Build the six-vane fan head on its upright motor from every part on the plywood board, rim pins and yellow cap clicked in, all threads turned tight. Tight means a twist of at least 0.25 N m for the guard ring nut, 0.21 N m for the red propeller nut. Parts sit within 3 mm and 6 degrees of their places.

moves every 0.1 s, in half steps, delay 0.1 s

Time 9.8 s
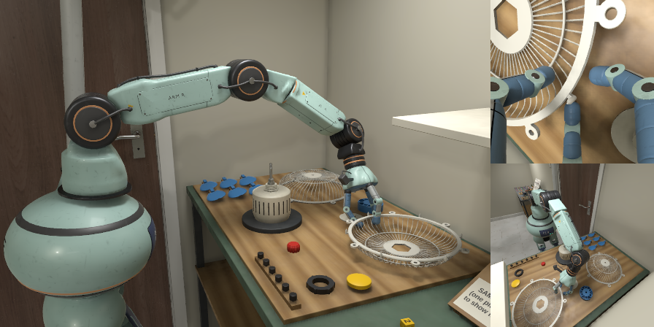C515 R580606507517587453470550581035t500475647i522513647m478513647e497510511

Rt500506500i495497500m505497500
Rt500506500i495497500m505497500
Rt500506500i495497500m505497500
Rt500506500i495497500m505497500
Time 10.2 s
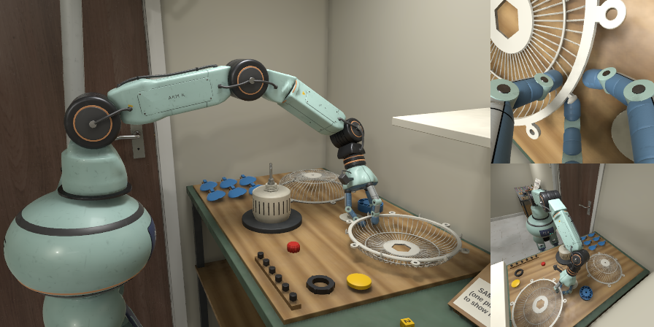C515 R580606507517587453470550581021t500483647i516509647m484510647e497510511

Rt500501500i495497500m505497500
Ri495497500m505497500
Ri495497499m505497499
Ri494497499m505497499
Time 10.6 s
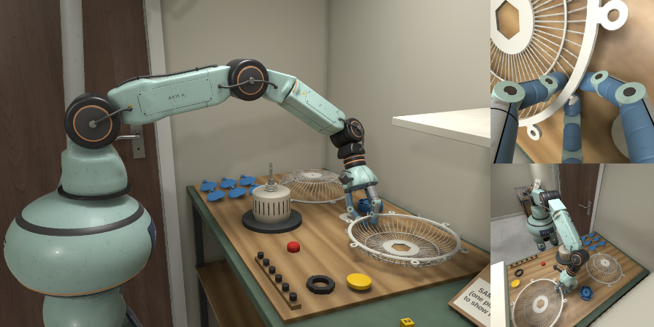C515 R580606507517587453470550581011t500484647i510506647m489506647e497510511

Ri495497500m505497500
Ri496497500
R500496500t500502500i498499500
R500480500t500510496i489494493m511494493
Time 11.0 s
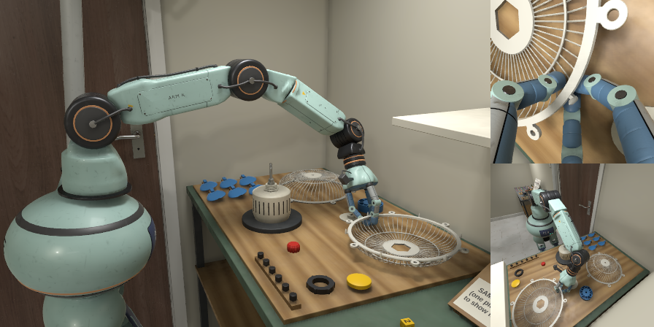C515 R580606507517587453470550581005t500484647i506503648m493504648e497510511

R500462500t500521489i475487481m524487481
R500454500t500530480i465481465m534481466
R500454500t500530479i465480464m534481465
R500472500t500528480
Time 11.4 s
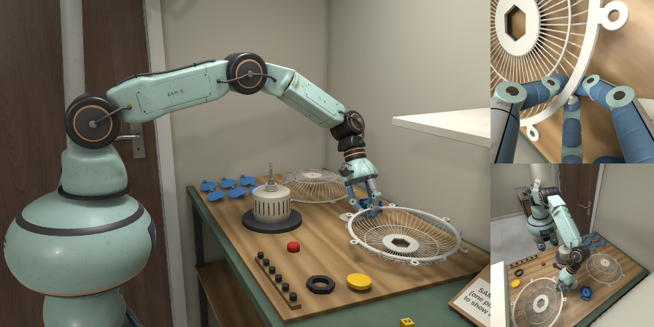C515 R580598507517587454470549582000t500489645i504502646m495502646e496504511

hold
R500500500498502498500t500527481
hold
hold
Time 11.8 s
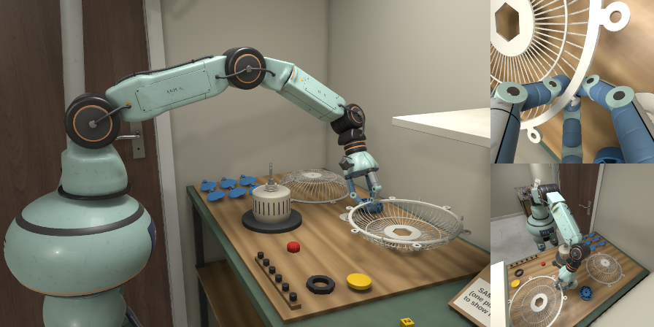C515 R580596507517587453471550582000t500490645i504503646m495503646e496503511

R500476502504500506500
R498450504511502511500
R481420509513498513500
R455402517511492513500
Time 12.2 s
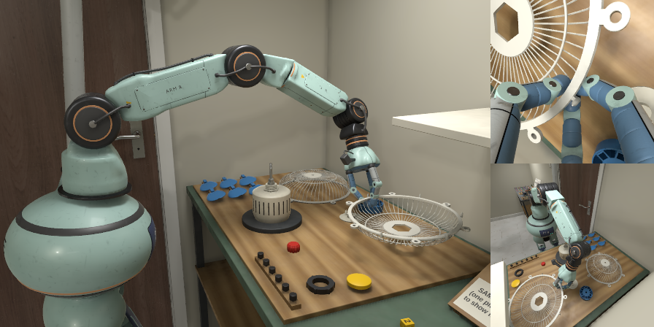C515 R579589508512590458469543585000t500489645i504503646m495503646e494497509

R437394524506486508500
R428404529502484504500
R420412535498484502500
R414422537498486500500
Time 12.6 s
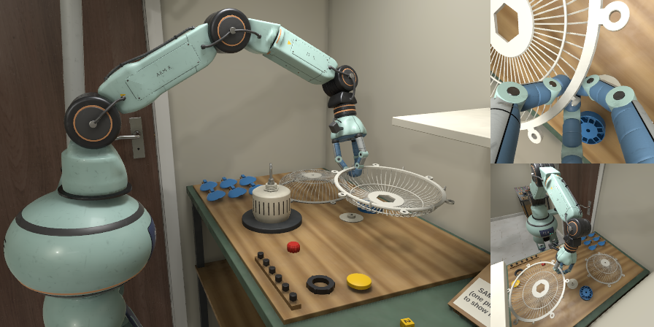C515 R565568513512593464458537583000t500490645i504502646m495503646e481473509

R403442544498484500500
R393466549498484502500
R389484551498486502500
R387494553498486500500
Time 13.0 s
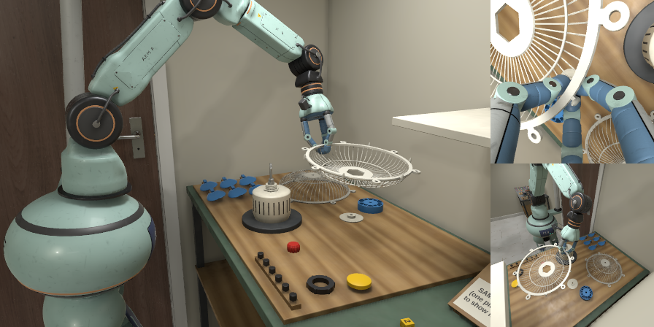C515 R544557523516592465448538577000t500490645i504502646m495503646e465457510

R387502553498484500500
R389502551500484502500
R389502551500484502500
R389502551500486500500
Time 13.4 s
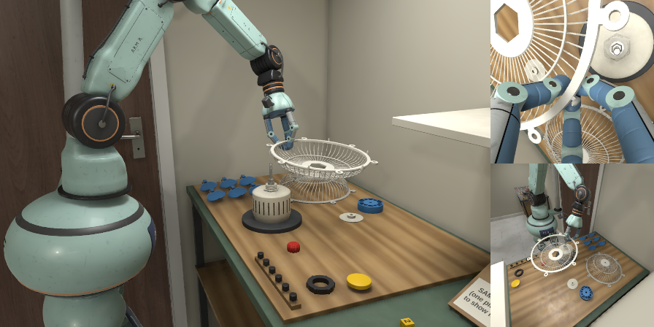C515 R519557534520592467439538570000t500490645i504502646m495503646e451449511

R391502551498486500500
R395502549498486500500
R414502539500488502500
R436500530500492502500
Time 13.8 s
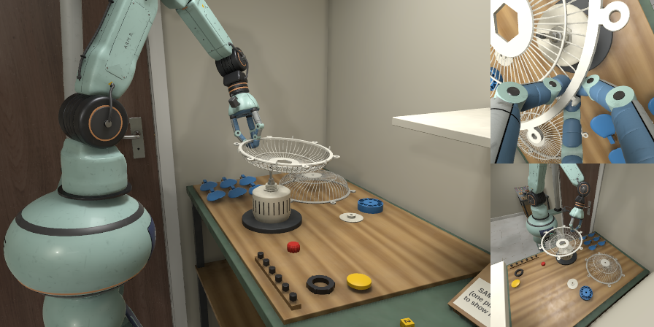C515 R497558544524592469432538563000t500490645i504502646m495503646e440444512

R465500516
R488500505500498500500
hold
hold
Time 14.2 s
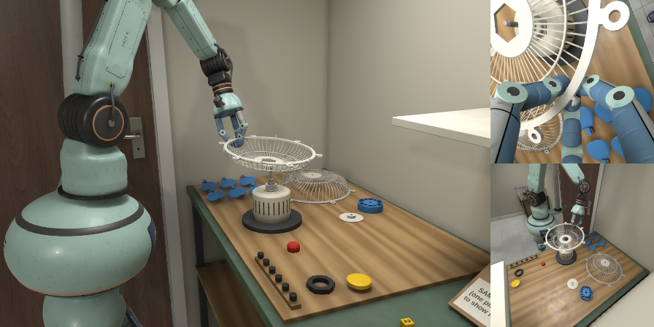C515 R490558547524592470430538561000t500490645i504502646m495503646e438444512

R500520500498500496500
R502542500496500492500
R502556502493500490500
R502564500493500488500
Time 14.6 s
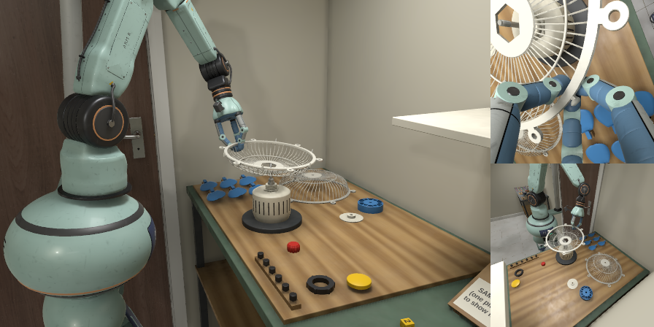C515 R491564547527591469432541560000t500490645i504502646m495502646e441447517

R500558498493500488500
R500546498495500490500
R500524500
hold
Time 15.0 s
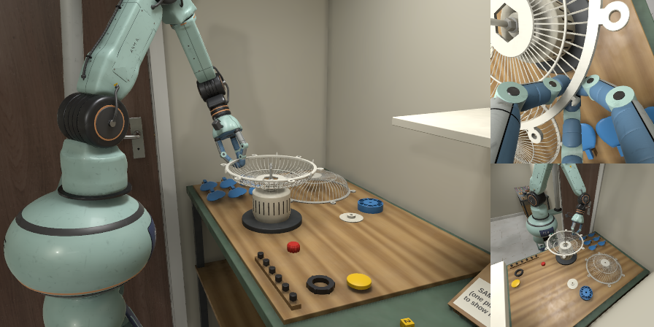C515 R491576547533588465435547559000t500490645i504503646m495503646e445452524

hold
hold
R500500500498500498500
R498502500
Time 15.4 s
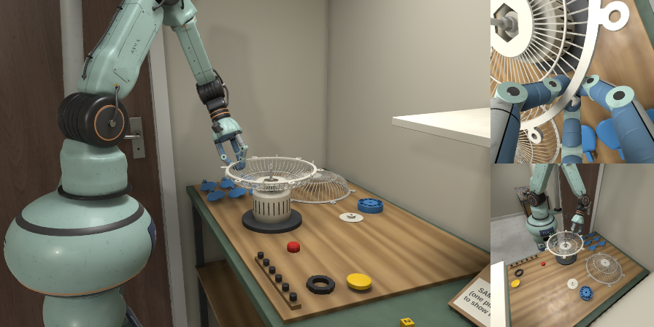C515 R491576547533588466435547559000t500490645i504502646m495503646e445452524

R498506500498500498500
R500510500498500496500
R500510502
R500510500
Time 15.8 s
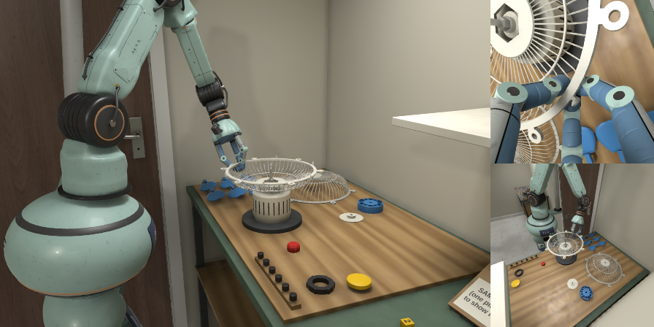C515 R491577547534587465435549558000t500490645i504502646m495503646e445453526

R500510500
R500512500
R500510500
R500510500
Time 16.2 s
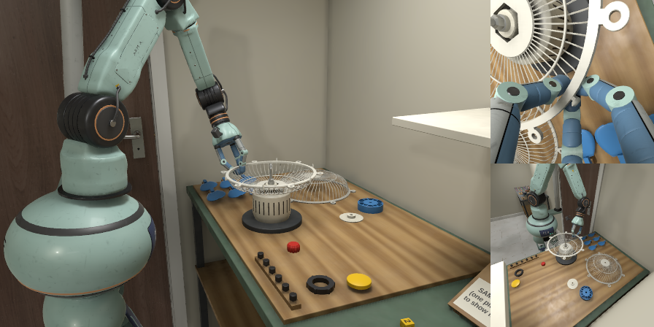C515 R491580547534587465435549558000t500490645i504502646m495503646e446454527

R498510500
R498510500
hold
hold
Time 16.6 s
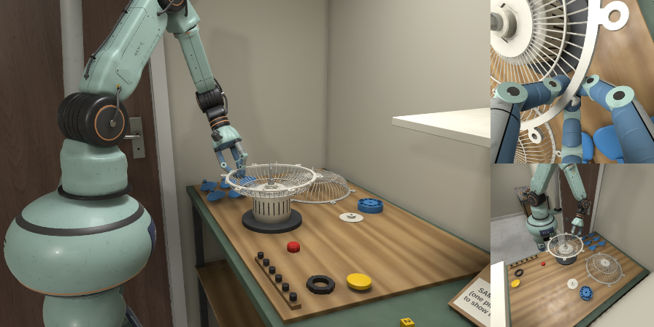C515 R491582547534587465435549558000t500490645i504502646m495502646e447455529

hold
R500498500500500500500t500525483i468482469m531482470
Rt500507493i487492486m513493487
Rt500480501i517510500m483510500
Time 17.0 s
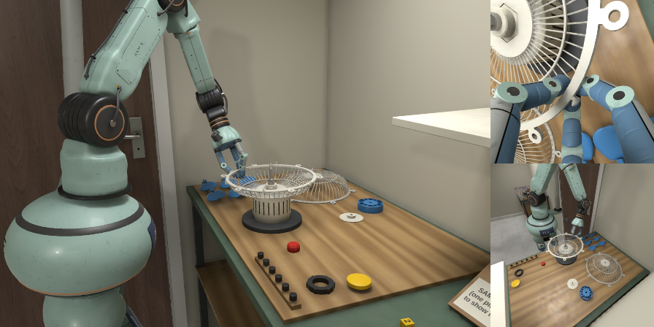C515 R491582547534587465435549559000t500489645i505502646m495502645e447455528

Rt500468501i533519501m468519501
Rt500466502i532519503m468519503
Rt500482501
R500498502t500495500
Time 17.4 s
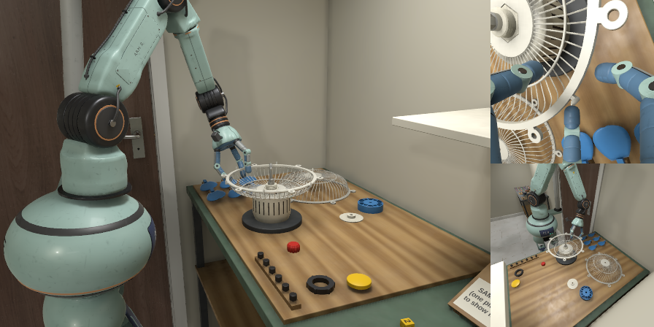C515 R491582547534587465435549558068t500455646i535520647m465520646e447455528

R498494504m497502500
R494484506
R491476509
R487470513
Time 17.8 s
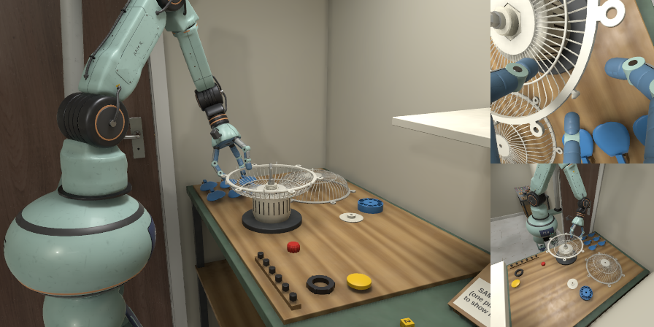C515 R490579548534587465435549558072t500456646i538522647m462522646e445453527

R487464513
R494452506500504500500
R503446490502506500500
R521460449508510501500
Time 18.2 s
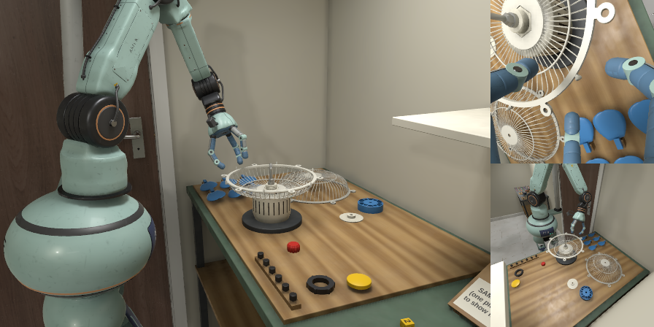C515 R488569549534587465437549560072t500456646i538522647m462522646e441449522

R538480407512512503500
R549492383514514505500
R551498379514514505500
R549500381514514505500
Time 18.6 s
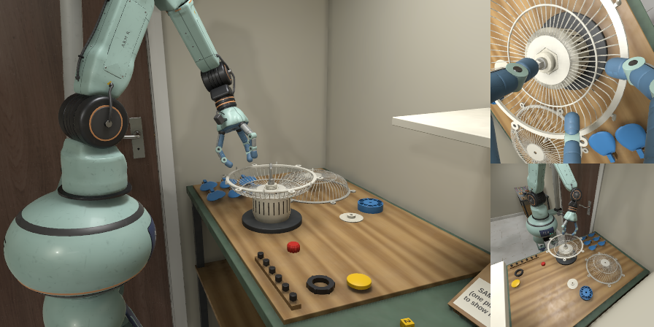C515 R498567526527592471442540571072t500456646i538522647m462522646e441443506

R547500383514514505500
R549500381512514505500
R551502379512514505500
R551504379512516505500
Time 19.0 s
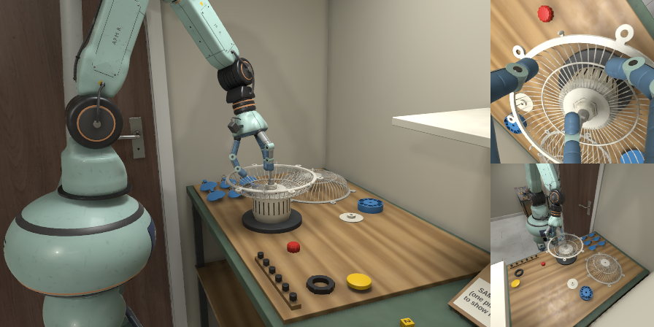C515 R508567501520596479448529580072t500456646i538522647m462522646e443441494

R549506381512516507500
R549512383512514507500
R551522381510514507500
R549534385510516507500
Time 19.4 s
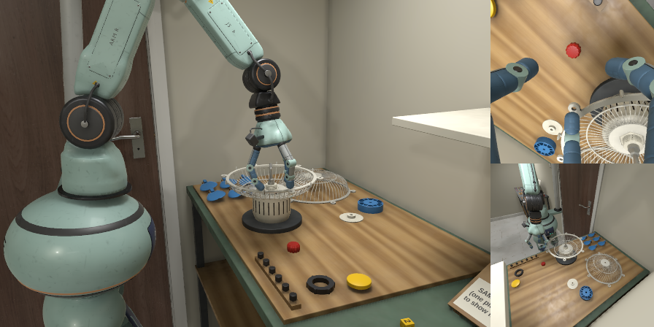C515 R518570475513598487456518588072t500456646i538522647m462522646e452444485

R547544389512516507500
R543560393511516509500
R540572401511516509500
R537580412510516507500
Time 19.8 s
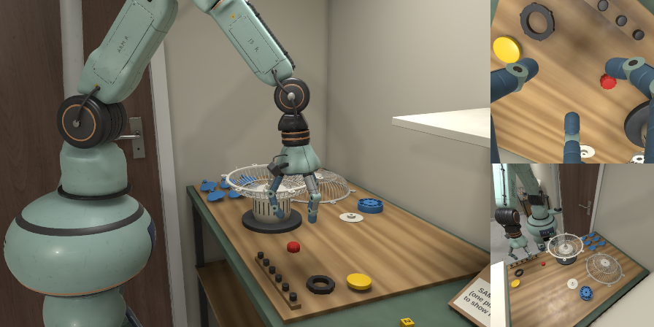C515 R528582452505600495466506594072t500456646i538522647m462522646e469456472

R533582418508514507500
R522570442506510506500
R514554465
R507530486500502500500
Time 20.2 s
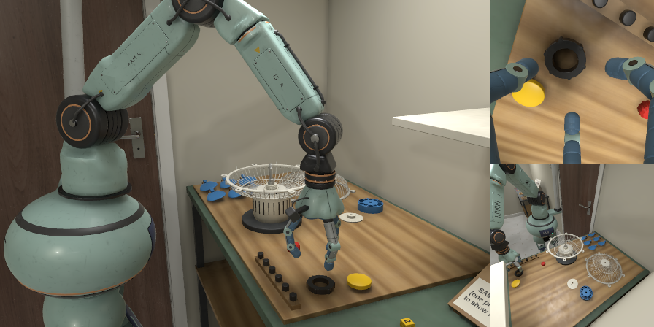C515 R533597439500600500473500596072t500456646i538522647m462522646e480470461

hold
hold
hold
R500522500500508500500
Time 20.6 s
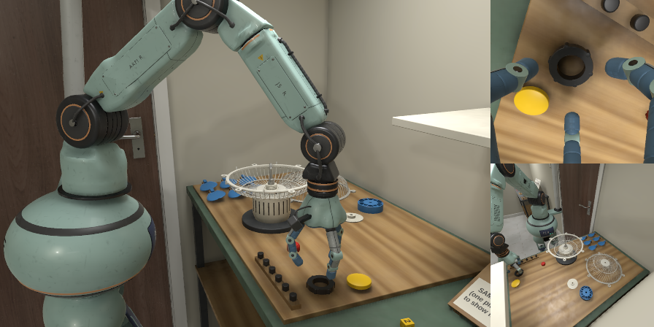C515 R534598438500600500474500597072t500456646i538522647m462522646e481471461

R500546498500514500500
R500552498500512500500
R498546500
R498526500
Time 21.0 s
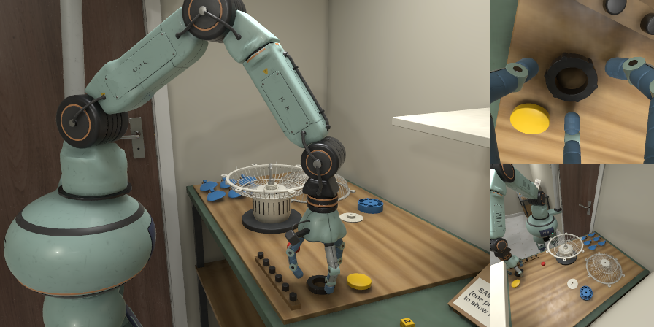C515 R534608438500600500481500598072t500456646i538522647m462522646e485477459

R500508500
hold
hold
Rt500505500i495498500m504498500
hold
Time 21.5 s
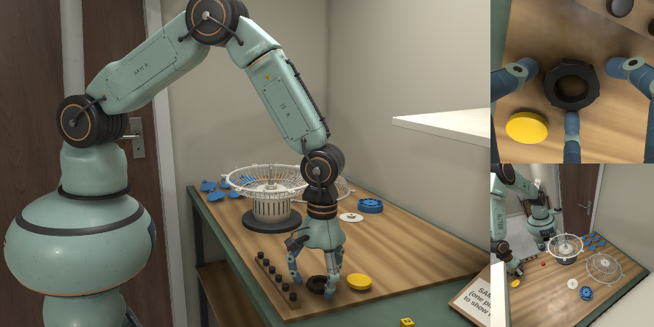C515 R534609438500600500481500598070t500457646i537521647m463521646e485478459

Rt500505500m504498500
Rt500505500i496497500m504498500
Rt500505500i496497500m504498500
Rt500505500i496497500m504498500
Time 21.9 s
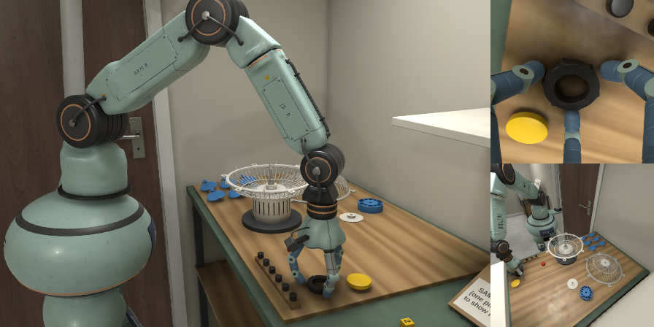C515 R534609438500600500481500598058t500463646i532518647m467519647e485478459

Rt500505500i495497500m504498500
Rt500505500i495498500m504497500
Rt500499500i498499500m501499500
Rt500508497i489494496m511493496
Rt500518494i478487490m522487491
Rt500525490i470483484m530483485
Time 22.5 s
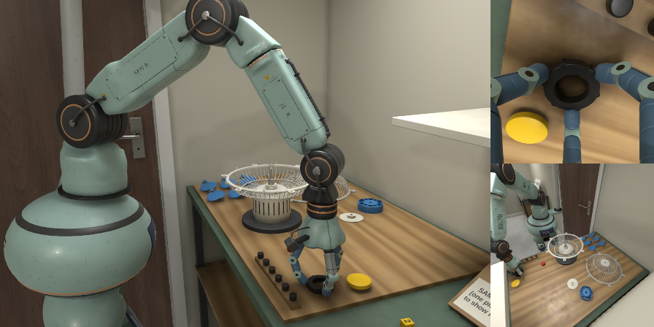C515 R534609438500600500481500598049t500468646i527516646m471516646e485478459

R500496502i472483485
R498474506500498500500
R497450516500492500500
R491430543500474500500m528483486
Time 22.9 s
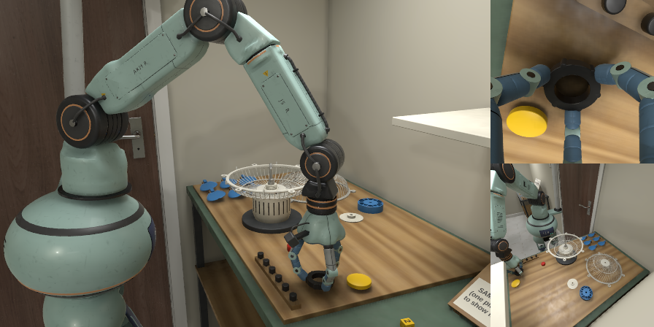C515 R533603440500600500479500598048t500469646i527515646m472517646e483474460

R484418571500456500500
R483410585500448500500
R481410587500446502500
R480408591500444502500
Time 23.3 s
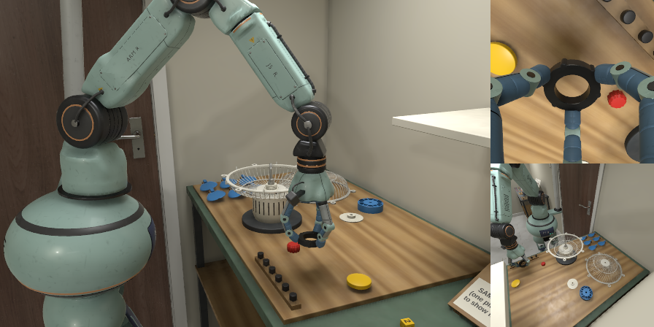C515 R529585457500600500445501584048t500468646i527515646m472517646e473459472

R480412593502444502500
R478418600502444502500
R479426608502442502500
R477442612500442502500
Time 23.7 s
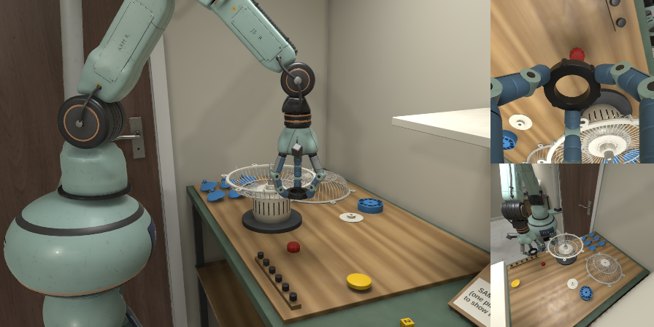C515 R524567478500600500416500554048t500469646i527515646m472517646e459448483

R475454618500440502500
R474470626502440502500
R472486626502442502500
R474500624502446502500
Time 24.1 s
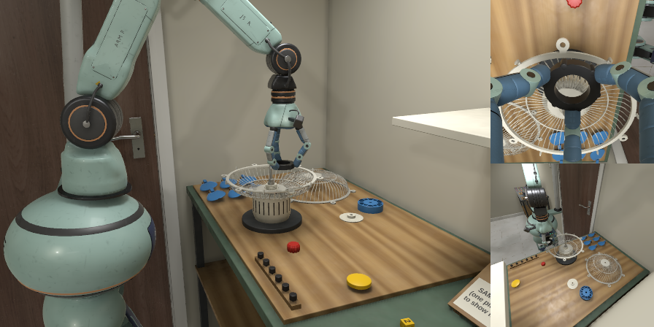C515 R518560504500600499401500512048t500469646i527515646m472517646e452445492

R475506620502450500500
R480512593502460500500
R486516563502472502500
R494512530
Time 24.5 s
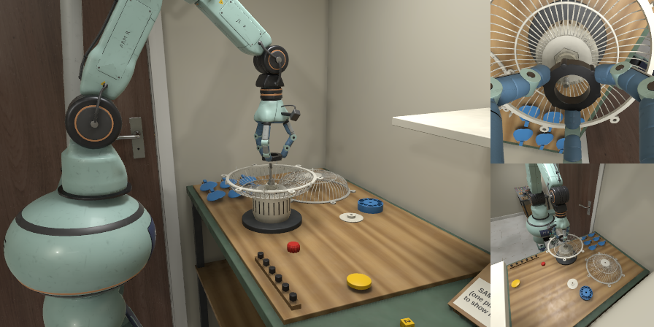C515 R514562525500600499402500482048t500469646i527515646m472517646e452446499

R499506510502496500500
hold
hold
R502520500
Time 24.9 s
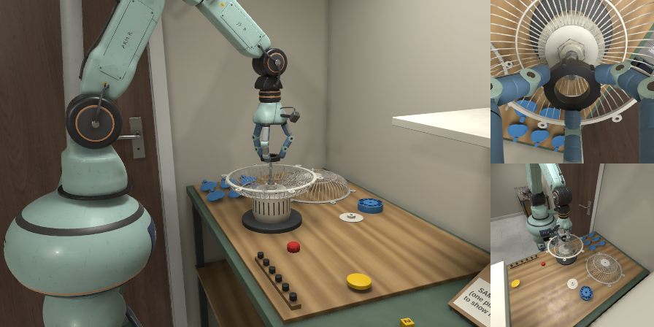C515 R514563526500600500402500480048t500469646i527515646m472517646e452446500

R502542500
R502558498
R502562498
R500556498
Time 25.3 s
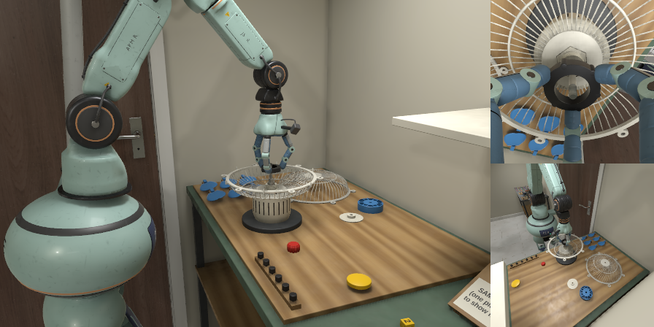C515 R514574526500600500402500480048t500469646i527515646m472517646e459450502

R500544500
R500532500502502498500
R500520500
R498508500500500500500
